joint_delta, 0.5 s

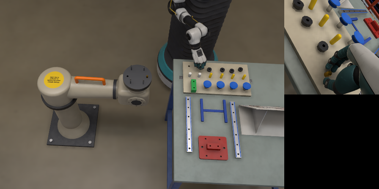R joints 1 12 108 14 -73 -1, 450 -278 886, -1 0 -100, 100 9 -1, 18, tips 15 30 124, 23 63 126, 6 64 125, -10 40 66, -22 39 60. Torso joints 440. Base. Camera 1302 -1081 2524, -43 21 -88, 40 92 2

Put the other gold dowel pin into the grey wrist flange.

R499499496499506499482t500508500i500489500m500490500r500500500l500500500 B500500500
